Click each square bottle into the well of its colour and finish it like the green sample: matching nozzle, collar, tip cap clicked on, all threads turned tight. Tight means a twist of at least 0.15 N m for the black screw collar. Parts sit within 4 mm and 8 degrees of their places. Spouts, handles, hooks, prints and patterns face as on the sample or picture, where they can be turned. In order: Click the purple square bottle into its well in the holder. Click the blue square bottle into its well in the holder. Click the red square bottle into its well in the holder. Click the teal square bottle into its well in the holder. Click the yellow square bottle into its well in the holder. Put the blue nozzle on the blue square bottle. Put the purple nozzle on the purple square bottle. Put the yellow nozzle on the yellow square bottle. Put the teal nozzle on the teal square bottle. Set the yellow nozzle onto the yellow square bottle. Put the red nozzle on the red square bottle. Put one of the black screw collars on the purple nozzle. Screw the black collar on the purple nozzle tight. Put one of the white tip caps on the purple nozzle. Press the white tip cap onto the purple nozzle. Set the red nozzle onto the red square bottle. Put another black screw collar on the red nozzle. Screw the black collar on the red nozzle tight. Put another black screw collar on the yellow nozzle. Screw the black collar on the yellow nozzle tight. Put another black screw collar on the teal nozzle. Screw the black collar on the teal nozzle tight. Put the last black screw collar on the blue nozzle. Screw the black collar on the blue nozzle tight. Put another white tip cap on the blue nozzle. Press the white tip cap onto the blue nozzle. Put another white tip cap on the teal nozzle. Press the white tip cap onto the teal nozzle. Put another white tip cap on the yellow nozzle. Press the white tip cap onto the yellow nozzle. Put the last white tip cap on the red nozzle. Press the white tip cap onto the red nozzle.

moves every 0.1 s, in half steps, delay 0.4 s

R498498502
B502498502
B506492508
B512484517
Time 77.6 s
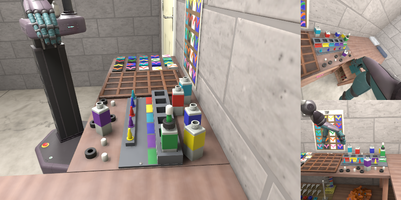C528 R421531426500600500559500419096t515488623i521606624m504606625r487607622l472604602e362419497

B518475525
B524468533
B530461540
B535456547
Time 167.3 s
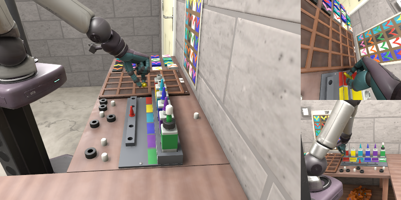C528 R493574427526594479564500577001t515536624i516558626m507544564r490542557l478541552e399468394

R513476485523538517500
R511480485525536515500
R511482485525536513500
R509484485525536511500
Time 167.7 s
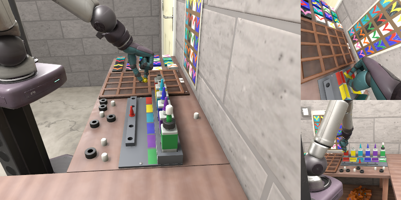C528 R494568425510599487579500561001t515536624i516558626m507545565r490542557l478541552e399465402

R509486485527538511500
R509486483527538509500
R509486483529538508500
R507488484528538506500
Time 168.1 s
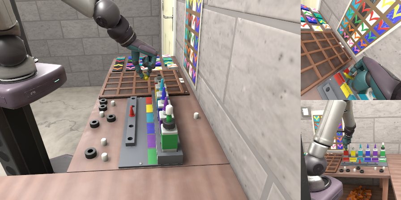C528 R496565423500600501591500542001t515536624i516558626m507545565r490542557l478541552e399464405

R507490484528536504500
R507490484528536502500
R507492484528536500500
R505492486528538500500
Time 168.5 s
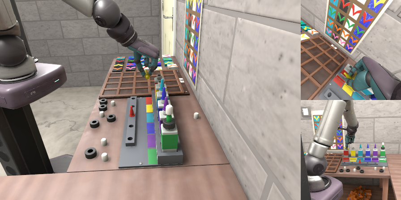C528 R498562421497598520598500517001t515536624i516558626m507545565r490542557l478541552e399464405

R505494486528538498500
R505494486528538496500
R505494486530538494500
R503496486530538492500
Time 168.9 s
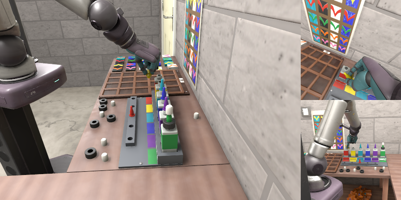C528 R500561419501594534600500498001t515536624i516558626m507545565r490542557l478541552e399464403

R503496488528536490500
R503496488528536490500
R503498488527536488500
R501500488525538489500
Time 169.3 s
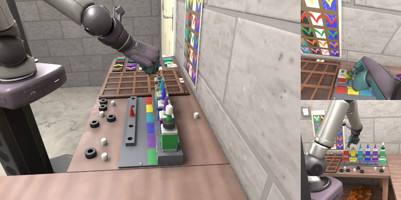C528 R501560417512587549597500476001t515536624i516558626m507545565r490542557l478541552e396465400

R501500488525538487500
R501498490523538485500
R503498490523538483500
R503498490523538481500
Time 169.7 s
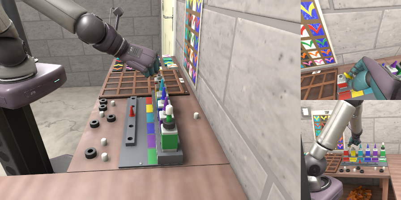C528 R503559415531575558588500453001t515536624i516558626m507545565r490542557l478541552e391471387

R503500490523538479500
R503502490521536479500
R504502492519536477500t502507498r500500501l500500501
R504502494517538477500
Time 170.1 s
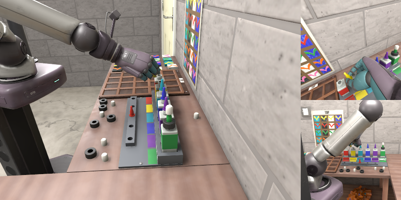C528 R504559414548565558577500436001t515536624i516558626m507545565r490542557l478541552e386483372

R504504496517538475500i501491497e538620464
R504506496515538475500t501509497i502490496r500501499l501500500
R504510494515538473500t501510497i502489496m500500499l501500499
R504510496513536475500t501512496i502488496
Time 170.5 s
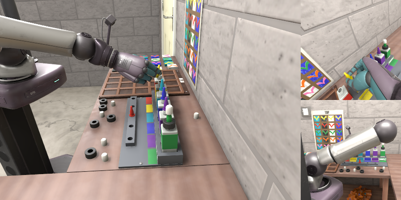C528 R506559411570549552559500419001t515536624i516558626m507545565r490542558l478541553e386510354

R502508498509526481500t501514496i502487496m500500498r499500499l500500499
R500504500t501512496i502488496
Rt501508498i501493498
Rt501507498m500500501
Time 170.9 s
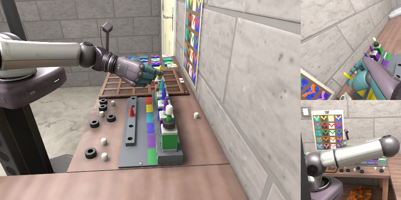C528 R507559410585535539542500409001t516535624i516557625m507545564r490543557l479542552e392524351

Rr500500501l500500501
R500500500m500500502
R498506500
R496514500
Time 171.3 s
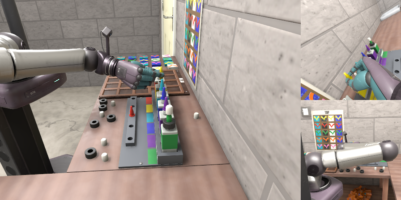C528 R508560409590529533534500406001t515535625i516557626m507545563r490542556l478542551e398531351

R496518502
R496518502
R498516502
R498514500
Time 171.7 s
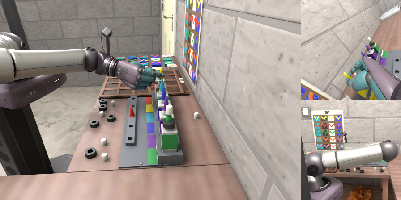C528 R508561409590529533534500406001t515535625i516558626m507545565r490542557l478542552e398531351

R498510500
hold
hold
R498500500500498500500t501505498i501495498
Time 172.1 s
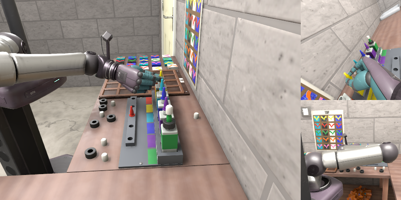C528 R508564410590529533534500406001t515535625i516558626m507545565r490542557l478542552e398534351

Rt500502499i500498499
Rt500499500i500501500
R498496500498500502500t500497500i500503500
R494484498496494506500t500495500i500505500
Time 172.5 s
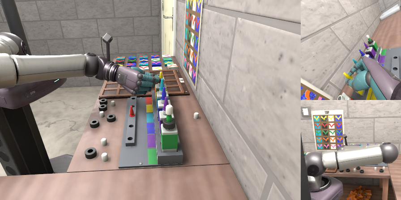C528 R508565410590529533534500406001t516535624i516558626m507545565r490542557l478542552e398534351

R490472495493488514500t500487500i499514500m500499503r500498503l500500502e466446498
R481472491491478521500t500490500i499512500m500499505r500498504l501497503e442422499
R475482487487472527500t499494500i499507500m500501504r500498504l501499503e428404504
R473492485486468529500m499500506r501498503e427394514
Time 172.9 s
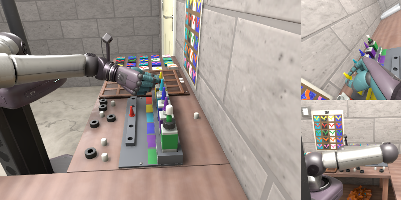C528 R508565409590529533535500406004t516532624i516560626m507545565r490542557l478542552e398534351

R471496486482466529500r500500502l500500502
R473498487481466527500r500500502
R473500487479466527500r500500502l500500502
R473500487477466527500m500500501r500500502
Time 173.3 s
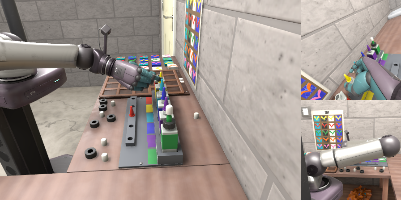C528 R504562408578545544549500413021t515522624i515572626m507544571r490540562l478540556e387518352

R475502485477466525500l500500502
R475502487475466523500r500501501
R475504487475466521500
R475504489473466522500l501499501
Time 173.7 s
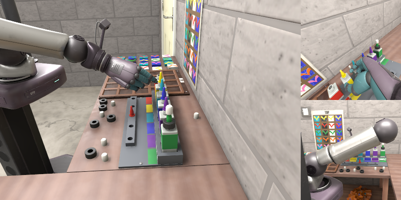C528 R499562406562560551563500423020t515522625i515572626m506543573r490539564l478540558e380503357

R475504487473466520500
R477504487471468518500
R477508485471468518500
R479510485469468516500
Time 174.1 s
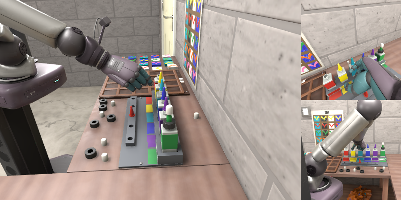C528 R494564404542575552578500437020t515522625i515572626m506543574r490540566l478540559e379480373

R479512485469466516500
R481514485469466514500
R483518487469466512500
R485520487468466510500
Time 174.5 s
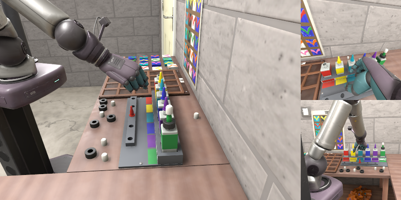C528 R490566401524586545588500453020t515522625i515572626m506543574r490540566l479539560e385465394

R489522487466468508500
R491524488466468506500
R493526490466466504500
R496528494466466502500
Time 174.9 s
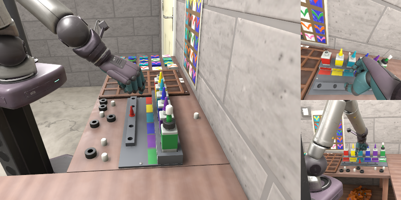C528 R487569398509595531596500472020t515522625i515572626m506543574r490540566l479539560e390462402

R496526496468468502500
R498520500478478499500
hold
R498502500
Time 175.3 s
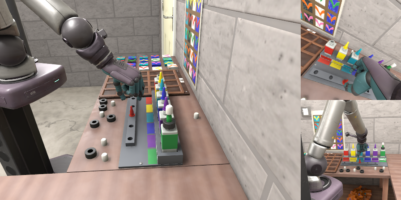C528 R485574395500600510600500494020t515522625i515572626m506543574r490540566l479539560e394463403

R498498500498500500500
hold
hold
hold
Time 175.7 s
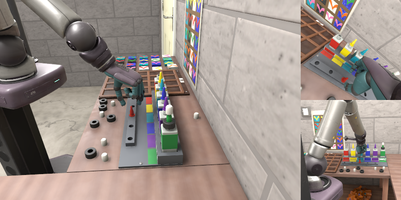C528 R485577395500600500600500504020t515522625i515572626m506543574r490540566l479539560e395464402

R498514498t500506500i500493500
R496530496502500500500
R496540496t500505500i500493500
R498538498t500505500i500493500
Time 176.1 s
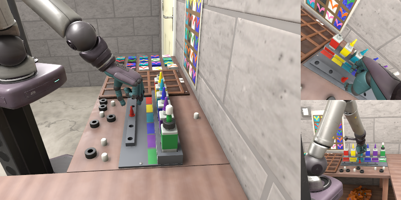C528 R485577395500600499600500504020t515522625i515572626m506543574r490540566l479539560e396463403

R498526500t500505500i500493500
R498516500i501493500
R498506500t500505500i501493500
Rt500505500i501493500
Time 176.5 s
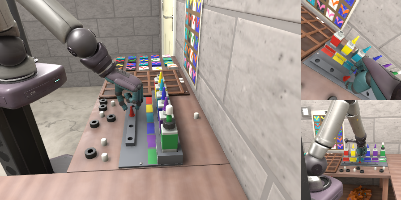C528 R485582394499600500600501504011t515528625i515565626m506543574r490540566l479539560e397465399

R498502500t500505500i500498499
Rt500504498i501492497l500500499
Rt501508497i502488496m500500498r500500498l500500498
Rt501512495i502485494m500500497r500500497l501500497
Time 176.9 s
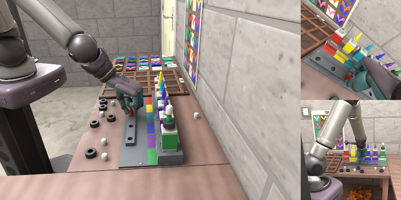C528 R485584394500600500600500504002t515533625i516558627m506543574r490540566l479539560e399467396

Rt501514496i502488495m500500497r500500497
Rt502513496i502489495m500500497r500500497l501500497
Rm500500497r500500497
R496496500
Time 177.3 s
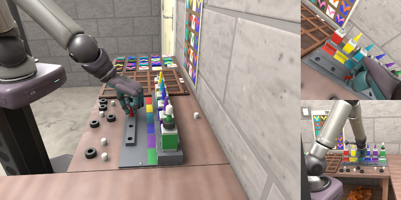C528 R485585394500600500600500504001t515532625i516554626m506544572r490540564l479539558e399467396

R498468502i502486495m500500497r500500497l500500498
R502436506
R513408519m500500497r500501497l500501498
R526396537
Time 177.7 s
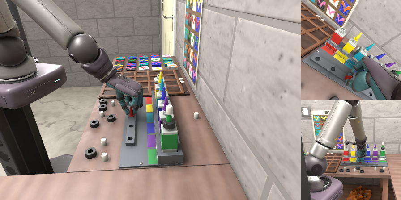C528 R485585394500600500600500504001t515534624i516556626m506544569r490540561l479539555e399467396

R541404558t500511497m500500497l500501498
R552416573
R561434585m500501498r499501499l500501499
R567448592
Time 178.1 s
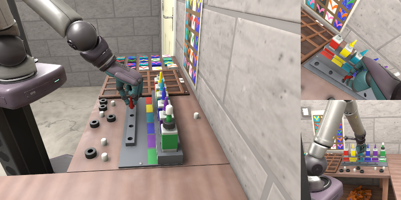C528 R486574396500600500600500504001t516534624i516556626m506544566r491540558l479540553e396463402

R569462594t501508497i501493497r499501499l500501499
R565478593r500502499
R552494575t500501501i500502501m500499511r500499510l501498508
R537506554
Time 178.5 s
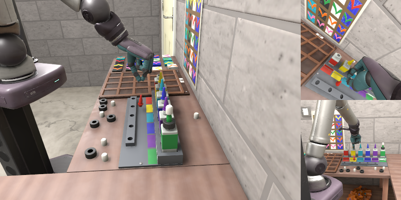C528 R496561408499600500600500504000t515538623i517549624m506544563r490541557l479541551e396459416

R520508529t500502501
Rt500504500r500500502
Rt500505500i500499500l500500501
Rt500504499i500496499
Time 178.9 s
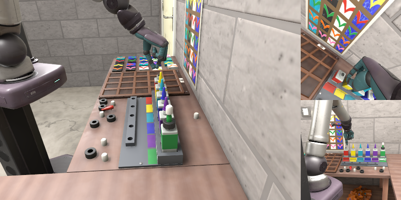C528 R508558424499600500600501504000t515538624i517551625m506543572r490540564l479539557e404460424

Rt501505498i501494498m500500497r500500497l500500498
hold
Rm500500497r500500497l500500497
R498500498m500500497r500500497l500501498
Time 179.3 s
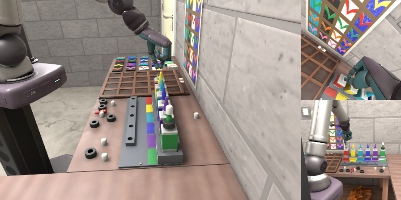C528 R509558426500600500600500504000t515540625i517553626m506544574r490540566l479539559e406461425

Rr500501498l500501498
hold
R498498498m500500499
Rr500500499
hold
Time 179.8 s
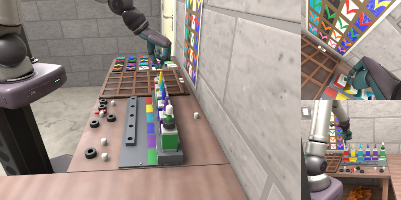C528 R509558426500600500600500504000t515540624i517551625m506544570r490540562l478540556e406461425

Rt500504499
Rt500502499i500498499
Rt500491502i500513503m500499512
Rt500476503i501533504m499506534r500500502
Rt501460501i504542501m499542553r500499503l500500502
Rt501460498i505536497m501556542r500498503l501499503
Rt500471496i505520497r500499503l501499504
Ri503513497m501522502
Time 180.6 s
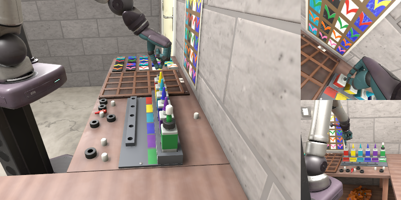C528 R509558425500600500600500504000t515538624i517554626m506543571r490541561l478540555e406461424

Rm500513499
Rm500509500r500501501
Rt500501500i501498500m500497500
R474498493500502500500t500513501i501488500m500488500
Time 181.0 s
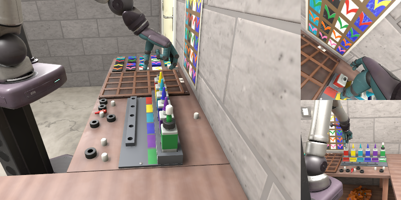C528 R509558425500600500600500504087t515494625i522599626m506593626r490539564l479539558e406461424

R443500485500504498500t500515501
R407512477498506498500t500514500i500492499m500488500
R386528472500508498500t500512500i500490499m500488500
R376546469500510500500t500513500i500488500m500488500
